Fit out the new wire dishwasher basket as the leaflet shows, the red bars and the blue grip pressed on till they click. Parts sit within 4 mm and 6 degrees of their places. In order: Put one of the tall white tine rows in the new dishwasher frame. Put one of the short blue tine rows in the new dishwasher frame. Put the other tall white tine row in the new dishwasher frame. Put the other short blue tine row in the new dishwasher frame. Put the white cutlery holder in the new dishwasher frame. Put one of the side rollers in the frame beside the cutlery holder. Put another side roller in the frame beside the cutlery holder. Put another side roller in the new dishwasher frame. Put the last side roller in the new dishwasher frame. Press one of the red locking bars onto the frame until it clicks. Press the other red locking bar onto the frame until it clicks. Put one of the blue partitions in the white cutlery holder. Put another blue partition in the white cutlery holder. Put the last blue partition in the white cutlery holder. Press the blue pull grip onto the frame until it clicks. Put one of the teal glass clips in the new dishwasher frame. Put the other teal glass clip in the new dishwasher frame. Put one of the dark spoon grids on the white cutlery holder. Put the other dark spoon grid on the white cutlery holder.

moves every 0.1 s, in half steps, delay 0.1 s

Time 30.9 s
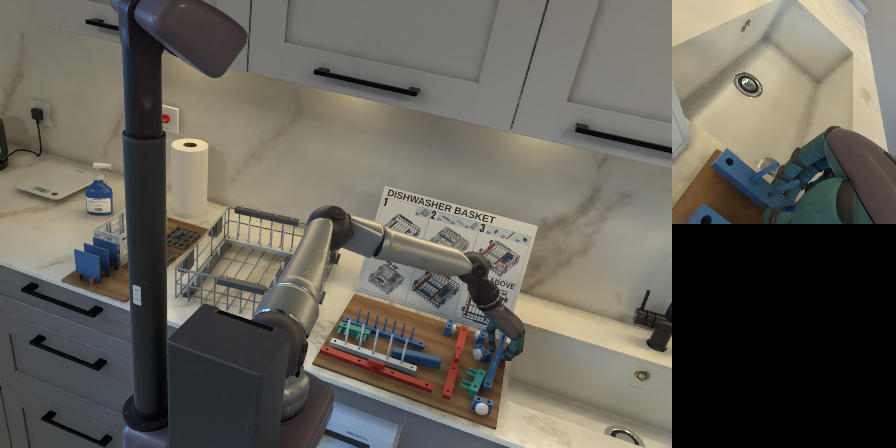C528 R629717520501600499594498466013t516531625i522559626m504559625r487557622l472555609e514648518

hold
hold
hold
Rt500522492i498487495r501496498
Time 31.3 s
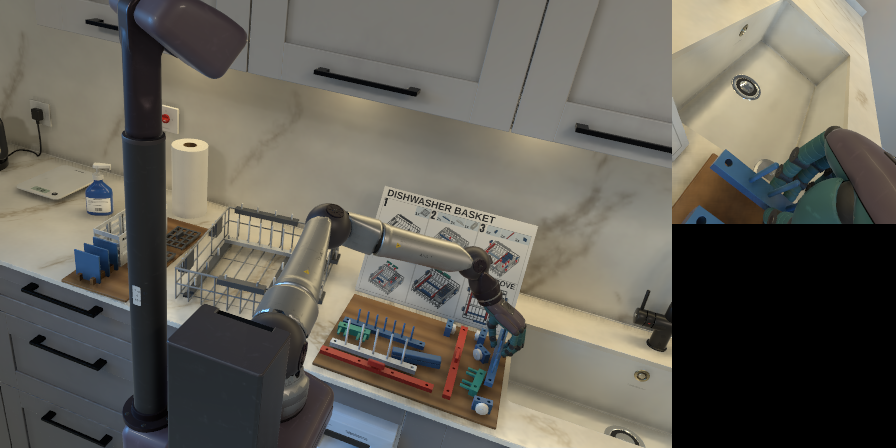C528 R628715520501600499594498466013t516531625i522559626m504559625r487557622l472555609e514647519

hold
R500484497
R498460499500498500500
R489426502501496498500
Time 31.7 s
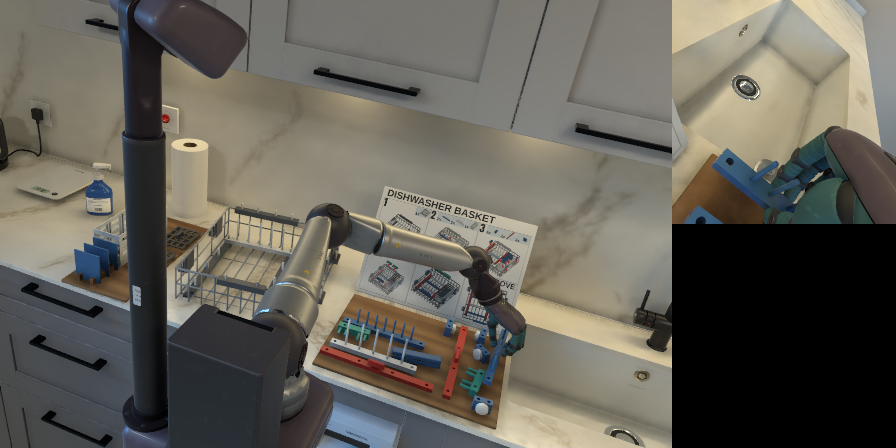C528 R628713520501600499594498466012t516531625i521559626m504559625r487557622l472555609e514646518

R471394506501492498500
R441386509500484500500e434424491
R407398516500474500500e402416488
R373428524500464500500e375416480
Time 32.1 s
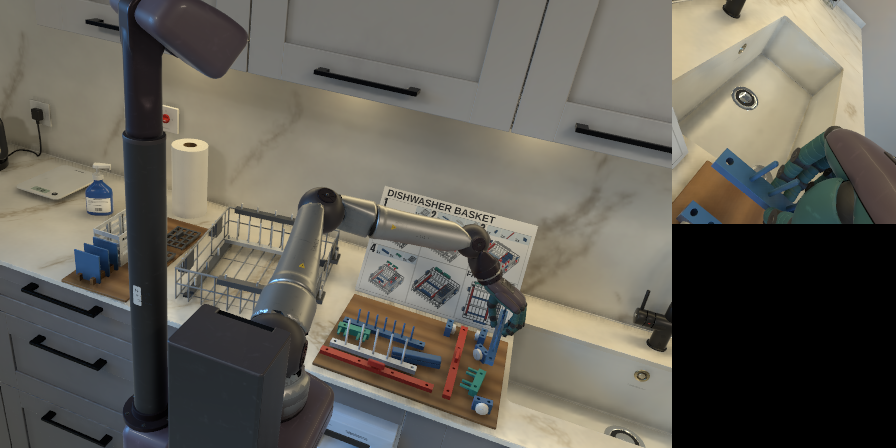C528 R621697522502600500596498473012t516532625i521559626m504559625r487557622l472555609e505634517

R347460529500456500500e357414469
R333482531497452500500e353418456
R329494530497450500500e358420443
R327498532497450500500t499522492i500486495e366424429
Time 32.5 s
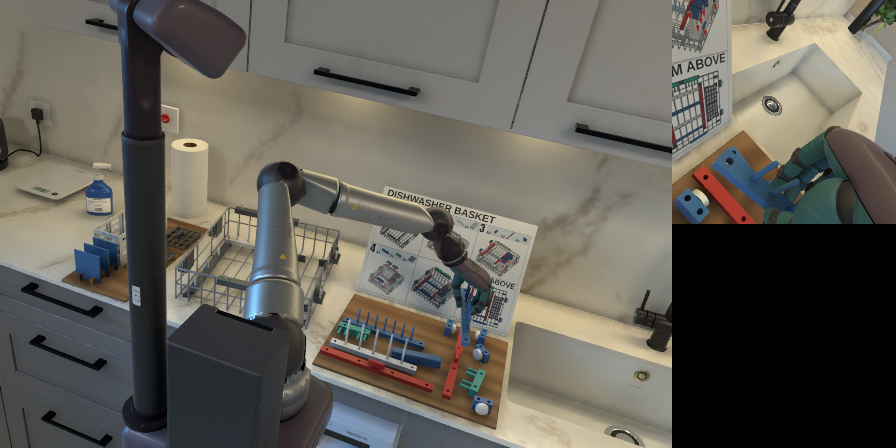C528 R595692527503600500600497498012t516532625i521559626m504559625r487557622l472555609e481620511

R327500532499450502500e376428419
R327500532500450500500e386432409
R329500530500450500500e396438401
R329500530500450500500e407444397
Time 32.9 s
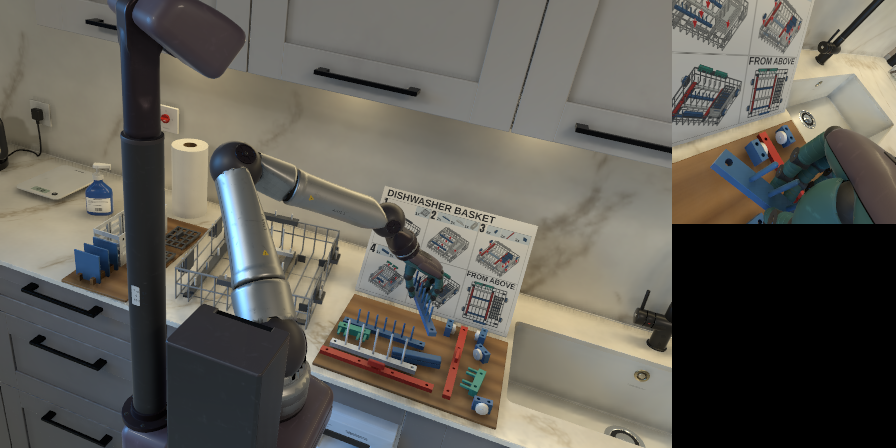C528 R564692533503600501595497530012t516531625i522559626m504559625r487557622l472555609e462609496

R329500530499450502500e415452396
R329500530499450502500e425460395
R329500530499450502500
R330500531499450502500t498522493
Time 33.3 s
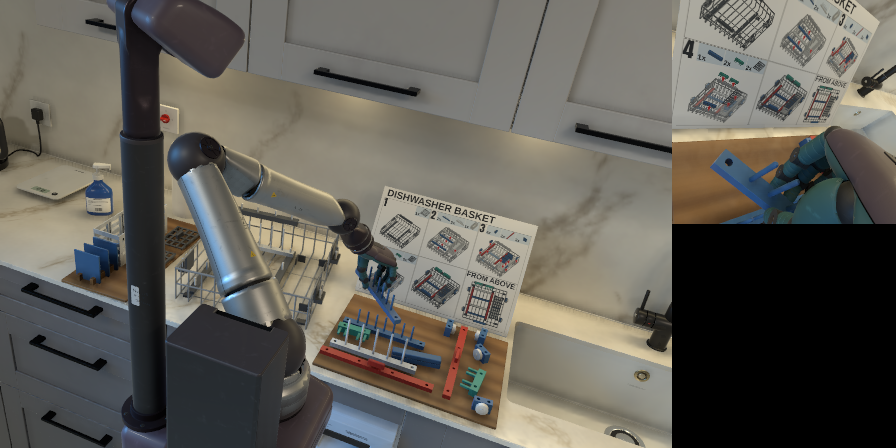C528 R539692538503600501585497552012t516531625i522559626m504559625r487557622l472555609e448602479

R329500533499450502500
R329500533499450502500
R327500532499450502500e460492416
R327498532500450500500
